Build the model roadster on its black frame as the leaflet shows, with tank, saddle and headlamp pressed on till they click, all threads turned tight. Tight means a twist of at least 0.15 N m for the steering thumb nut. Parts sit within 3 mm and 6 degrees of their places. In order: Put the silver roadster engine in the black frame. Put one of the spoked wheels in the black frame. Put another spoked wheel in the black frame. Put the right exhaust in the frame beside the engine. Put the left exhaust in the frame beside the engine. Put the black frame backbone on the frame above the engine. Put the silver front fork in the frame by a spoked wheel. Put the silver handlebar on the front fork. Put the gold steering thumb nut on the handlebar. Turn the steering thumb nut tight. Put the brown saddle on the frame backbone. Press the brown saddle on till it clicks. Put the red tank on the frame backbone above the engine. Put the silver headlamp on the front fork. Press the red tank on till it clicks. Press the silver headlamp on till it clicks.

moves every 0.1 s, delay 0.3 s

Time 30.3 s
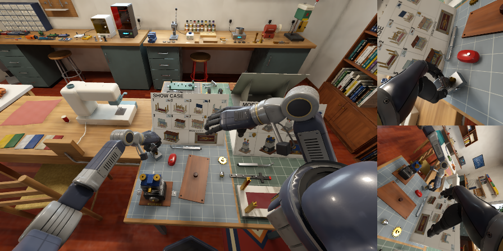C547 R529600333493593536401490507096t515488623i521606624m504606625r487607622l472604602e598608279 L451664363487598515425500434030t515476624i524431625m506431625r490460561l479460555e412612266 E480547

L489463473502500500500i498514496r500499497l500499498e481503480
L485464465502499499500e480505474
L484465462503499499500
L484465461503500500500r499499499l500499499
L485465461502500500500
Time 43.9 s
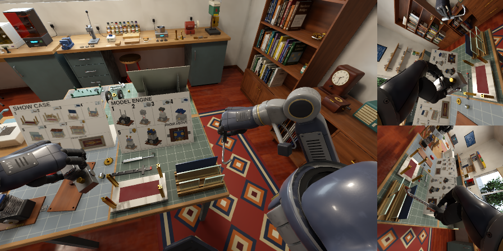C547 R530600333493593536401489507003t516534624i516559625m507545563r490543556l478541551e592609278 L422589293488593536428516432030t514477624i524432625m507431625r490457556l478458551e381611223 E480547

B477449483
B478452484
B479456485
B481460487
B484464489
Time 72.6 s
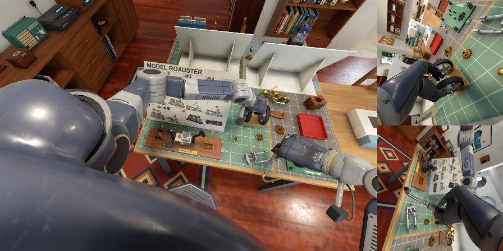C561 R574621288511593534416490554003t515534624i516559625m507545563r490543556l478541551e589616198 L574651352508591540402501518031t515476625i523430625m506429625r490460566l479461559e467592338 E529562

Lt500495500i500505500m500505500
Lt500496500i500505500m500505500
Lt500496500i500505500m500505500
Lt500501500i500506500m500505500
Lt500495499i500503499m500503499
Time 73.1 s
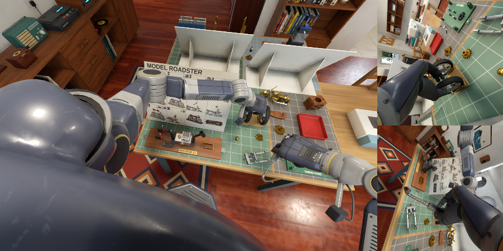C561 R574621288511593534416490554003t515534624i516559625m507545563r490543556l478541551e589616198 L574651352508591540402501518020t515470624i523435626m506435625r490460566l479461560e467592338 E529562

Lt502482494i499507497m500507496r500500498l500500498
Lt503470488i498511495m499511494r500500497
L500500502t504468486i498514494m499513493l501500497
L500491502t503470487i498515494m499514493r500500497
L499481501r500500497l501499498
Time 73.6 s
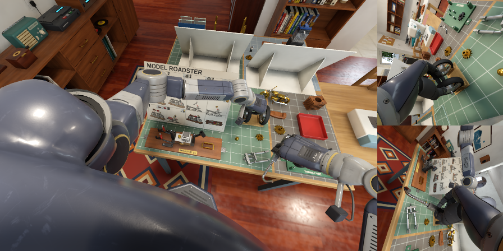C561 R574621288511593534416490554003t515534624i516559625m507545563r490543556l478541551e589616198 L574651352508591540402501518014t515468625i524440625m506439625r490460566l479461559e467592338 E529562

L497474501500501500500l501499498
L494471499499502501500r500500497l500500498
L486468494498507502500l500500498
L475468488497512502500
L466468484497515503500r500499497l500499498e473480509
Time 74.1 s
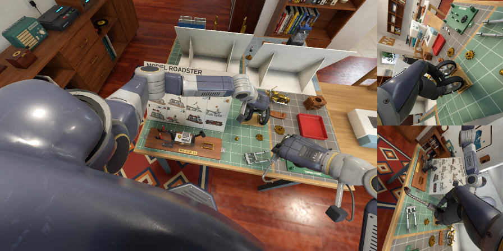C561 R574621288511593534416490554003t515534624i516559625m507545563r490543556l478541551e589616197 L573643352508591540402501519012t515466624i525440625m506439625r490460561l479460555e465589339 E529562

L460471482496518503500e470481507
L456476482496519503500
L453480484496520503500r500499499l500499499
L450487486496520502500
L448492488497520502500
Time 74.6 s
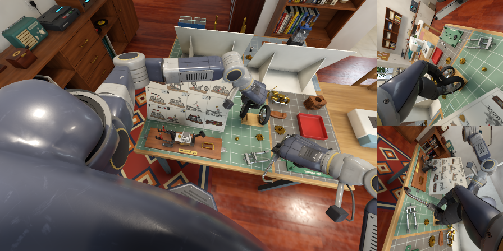C561 R574621288511593534416490554003t515534624i516559625m507545563r490543556l478541551e589616198 L557624343514593533410498544012t515466624i525440625m506439625r490459557l478459552e447580343 E529562

L446497489497519501500r499499499l500500499e464501487
L445500491497519501500e464502484
L445501491498519501500e466502482
L446500491498519500500e468501481
L446501491498519500500e470501479
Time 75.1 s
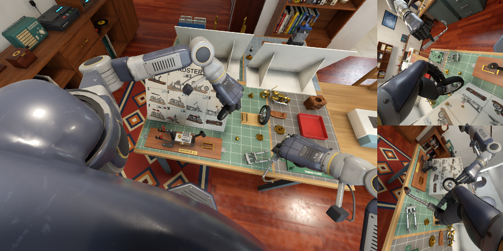C561 R574621288511593534416490554003t515534624i516559625m507545563r490543556l478541551e589616197 L532617335521595523430499571012t515466624i525440625m506439625r490458556l478458551e429582338 E529562

L446501491498520499500e471500477
L445501491499520499500e472499476
L445501491499519499500e474498475
L446501492499519498500e474497473
L446501492500519497500e474487473
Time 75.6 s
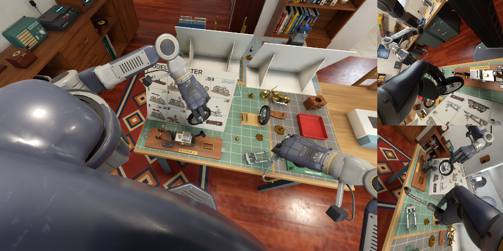C561 R574621288511593534416490554003t515534624i516559625m507545563r490543556l478541551e589616197 L500617328530595511463501593012t515466624i525440625m506439625r490458556l478458551e407585321 E529562

L445500493500519497500e472471475
L446500497500520497500e472456478
L452502508501519497500e481453487
L461505517501516496500e491458496
L477513515500510498500e496472500
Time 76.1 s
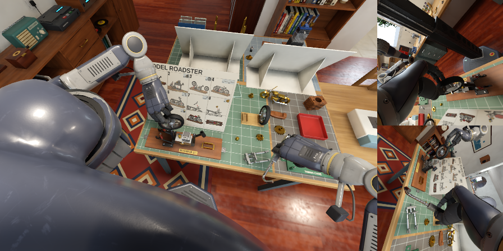C561 R574621288511593534416490554003t515534624i516559625m507545563r490543556l478541551e589616198 L470616322537593500498501600012t515466624i525440625m506439625r490458556l478458551e393574307 E529562

L491520508e499488501
L498515504500501500500t504470487i496516494r500499500
hold
hold
hold
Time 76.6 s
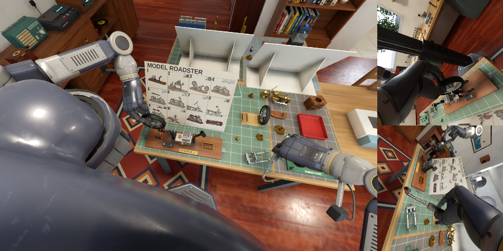C561 R574621288512593534416491554003t515534624i516559625m507545563r490543556l478541551e590616198 L457620326540591493518500598012t515466624i525440625m506439625r490458556l478458551e391563307 E529562

L500511502499501500500
L502520503499502500500
L502526503
L501528502e502509500
L500529502e502508500
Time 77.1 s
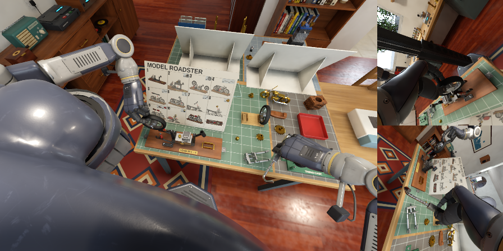C561 R574620288512593534416490554003t515534624i516559625m507545563r490543556l478541551e590615198 L457623326540591492519500598012t515466624i523439625m506439625r490457556l478458551e391564308 E529562

L500528502e502510499
L500525501e502510499
L500521502
L500514502
L500508502
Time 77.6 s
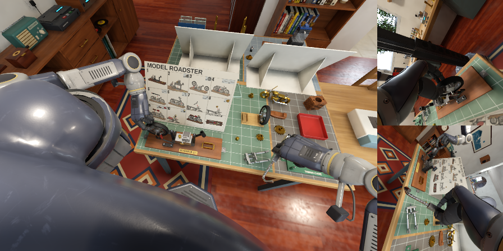C561 R574621288511593534416490554003t515534624i516559625m507545563r490543556l478541551e589616198 L458639326540591491520500598012t516466624i523439625m506439625r490457556l478458551e394573310 E529562

L499505502
L499504502
L499505502t503471487
L499507501
L499507501
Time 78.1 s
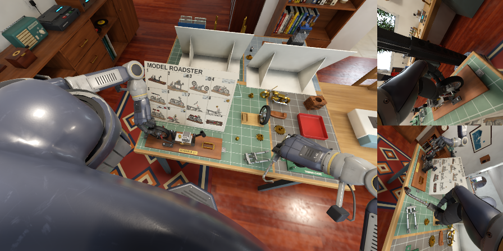C561 R574621288511593534416490554003t515534624i516559625m507545563r490543556l478541551e590616198 L458644326540591492520500598012t516466624i523439625m506439625r490457556l478458551e394575310 E529562

L499507502
L500507502
L500507502
hold
hold
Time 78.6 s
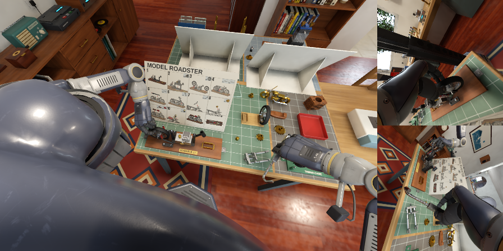C561 R574621288511593534416490554003t515534624i516559625m507545563r490543556l478541551e590616198 L458647326540591492520500598012t515466624i523439625m506439625r490457556l478458551e395577310 E529562

hold
L500502502t501485495i499508497m500507497
Lt499500500i500501500m500501500
Lt500501500i500499500m500499500
Lt500502500i500497500m500497500
Lt500503500i500496500m500496500
Lt500508500i500492500m500492500r500501502l500501501
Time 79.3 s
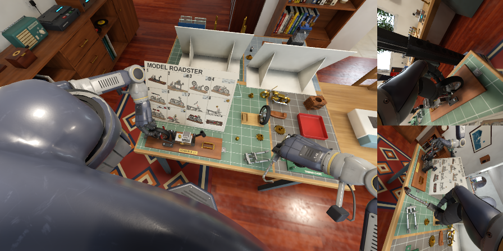C561 R574621288511593534416490554003t515534624i516559625m507545563r490543556l478541551e590616198 L458648326540591492520500598014t515468624i523438626m506439625r490457556l478458551e395577310 E529562

Lt500509500m500493500r500503503l501502505
Lt500506500r500502506l501501504
Li501498500r500501504l501502504
Ll501501504
Lr500500502l500501504
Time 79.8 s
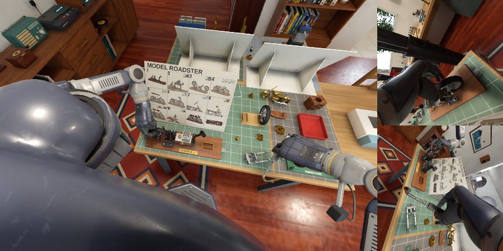C561 R574621288511593534416490554003t515534624i516559625m507545563r490543556l478541551e590616198 L458648326540591492520500598029t515475624i523431625m506431625r490458558l478460552e395577310 E529562

Lr500500502l500499503
Lr500500502l500500502
Lr500500502
L499501502r500500502
Lr500500502
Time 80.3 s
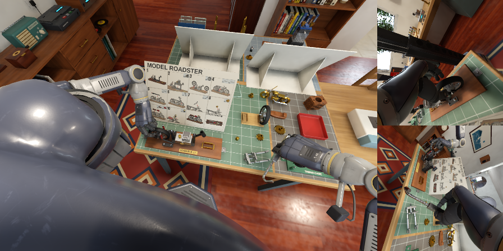C561 R574621288511593534416490554003t515534624i516559625m507545563r490543556l478541551e590616198 L458648326540591492520500598034t515478624i524429626m506429625r490460563l478461559e395577310 E529562

L499495502
L500486502e496489498
L502479502499500501500e496485500
L507474502499498501500e497485501
L520477505499494501500e501489506
L536487507499489503500e509497515
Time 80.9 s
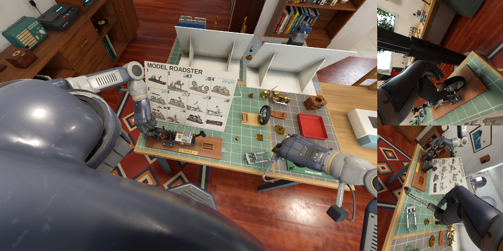C561 R574621288511593534416490554003t515534624i516559625m507545563r490543556l478541551e589616198 L458642326539591491520501598034t515478624i524429626m506429625r490460566l478461560e394574310 E529562

L547495509499485504500e515502521
L551499509499483504500e518505522
L551501510499482503500e520507521
L551501509499482502500e521504521
L551501509500483502500
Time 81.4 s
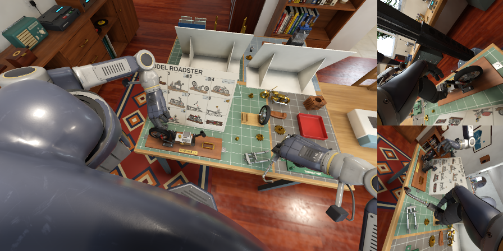C561 R574621288511593534416490554003t515534624i516559625m507545563r490543556l478541551e589616198 L478635329535594498498503600034t515478624i524429626m506429625r490460566l478461560e401574320 E529562

L552501510500483502500
L552501510500482501500e528501521
L552501510501482501500e528498520
L552501510501482501500e531497520
L552501510501482501500e533495519
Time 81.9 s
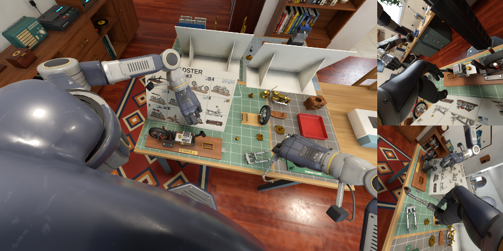C561 R574621288512593534416491554003t515534624i516559625m507545563r490543556l478541551e589616198 L506634334529596508465503594034t515478624i524429626m506429625r490460566l478461560e415576332 E529562

L551501510502482500500e535492518
L552501510502482499500e537490517
L552501510502482499500e542488516
L552501511503482499500e544485514
L552501511503483499500e546484511
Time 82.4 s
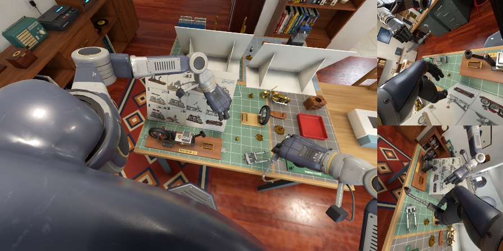C561 R574621288511593534416490554003t515534624i516559625m507545563r490543556l478541551e589616198 L535634338522596518436500577034t515478624i524429626m506429625r490460566l478461560e434575342 E529562

L551501510503483498500e549483508
L551501511503482498500e551480505
L552501511504482498500
L553501511504483497500
L553500511504483497500
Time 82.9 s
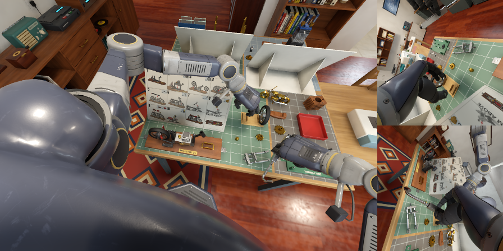C561 R574621288511593534416490554003t515534624i516559625m507545563r490543556l478541551e589616198 L563633343515595528414498552034t515478624i524429626m506429625r490460566l478461560e458568346 E529562

L549505511504484497500e557489485
L544512510505485497500
L532519508504489497500
L515522506
L503518506
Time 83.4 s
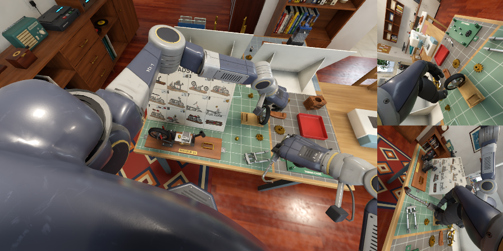C561 R574621288511593534416490554003t515534624i516559625m507545563r490543556l478541551e588616197 L590636347508592537403500523034t515478624i524429626m506429625r490460566l478461560e486565341 E529562

L499510504
hold
hold
hold
L500513503501499500500
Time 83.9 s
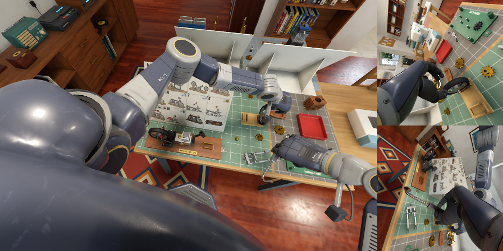C561 R573621288512593534416491554003t515534624i516559625m507545563r490543556l478541551e589616197 L594642348508592539402501519034t515478624i524429626m506429625r490460566l478461560e491569338 E529562

L500522503
L500522502
L500517502e511503494
L500511502e509498496
L500504502500500500500e507498497
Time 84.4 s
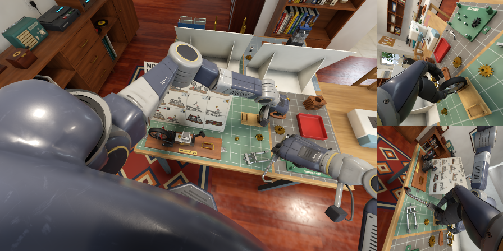C561 R574621288511593534416490554003t515534624i516559625m507545563r490543556l478541551e588616198 L594649348508591540402501518034t515478624i524429626m506429625r490460566l478461560e492573336 E529562

Le504498498
hold
hold
Lt500496500i500505500m500504500
Lt500495500m500505500
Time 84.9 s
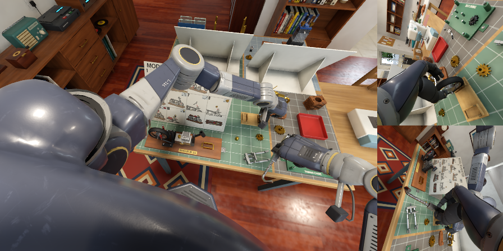C561 R574621288511593534416490554003t515534624i516559625m507545563r490543556l478541551e589616198 L594650348508591541402501518034t515478624i524429626m506429625r490460566l478461560e493573336 E529562

Lt500495500i500506500m501505500
Lt500496500i500506500m501505500
Lt500496500i500506500m500505500
Lt500496500i500506500m500505500
Lt500496500i500506500m500505500
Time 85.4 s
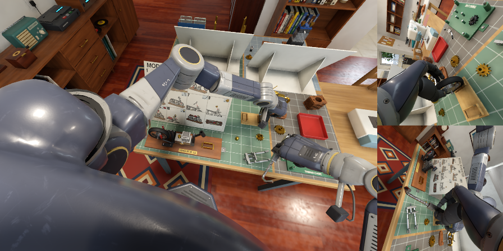C561 R574621288511593534416490554003t515534624i516559625m507545563r490543556l478541551e589616198 L594650348508591541402501518022t515472624i524435626m507435625r490460566l478461560e493573336 E529562

Lt500501500i500501500m500505500
Lt500495499i499504499m500502499
Lt502482494i498509496m499506496r500500498l501499498
Lt503470489i497514495m499511494r500500497
Lt503468487i497515494m499513494l501500497
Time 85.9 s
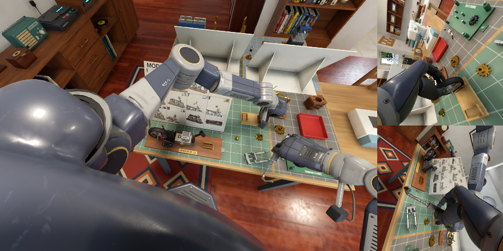C561 R574621288511593534416490554003t515534624i516559625m507545563r490543556l478541551e589616198 L594650348508591541402501518016t515471625i524440626m507441626r490460566l478461560e493573336 E529562

L500500502i497516494m499514494r500500497l501500497
L500491502m499514493r500500497
L500481502l500500498
L498475501500502501500r500500497l500500498
L494475498499504503500
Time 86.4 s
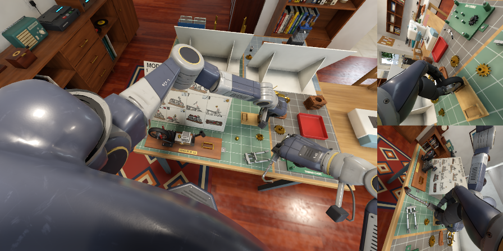C561 R573621288511593534416490554003t515534624i516559625m507545563r490543556l478541551e589616198 L594649348508591540402500518012t515468624i523441626m506441625r490460562l479461556e492572336 E529562

L484479493498511508500r500499497l500499498
L474485487496518512500
L468492482494523514500e488492506
L466496480493525514500i498517493r500499498l500499498e490495504
L465498480493526514500e494499502
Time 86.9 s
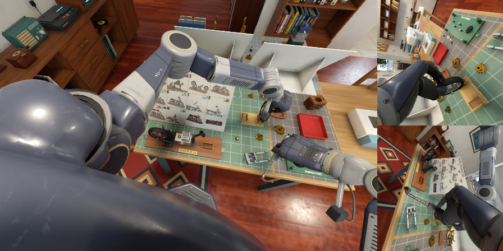C561 R573621288511593534416490554003t515534624i516559625m507545563r490543556l478541551e589616198 L587636344504593537406491533012t515468624i523441626m506441625r490459558l479460553e486566341 E529562

L465499480493526513500e497500501
L465499480492526513500r499498499l500499500e500499500
L465499480491526513500e503498499
L465499481491526512500
L465499480491526511500
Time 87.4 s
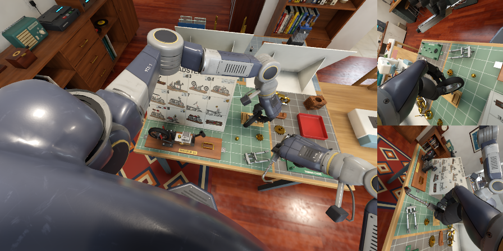C561 R574621288511593534416490554003t515534624i516559625m507545563r490543556l478541551e589616198 L568634332496597525437478575012t515468624i525441626m506441625r490458556l478459551e480566343 E529562

L465499480490526510500
L465499480489526510500e507500497
L464500481489526509500e508500497
L464502482489525508500e507504497
L464509487491520507500e499506499
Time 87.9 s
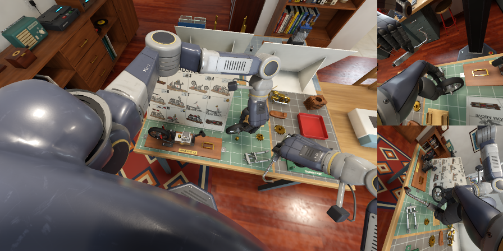C561 R574620288511593534416490554003t515534624i516559625m507545563r490543556l478541551e589616198 L549632320487598512485486598012t515468624i525442626m506441625r490457556l478458551e479567343 E529562

L466516493494514505500
L474518499
L482516503499502501500
L491510503
L498504501499500501500
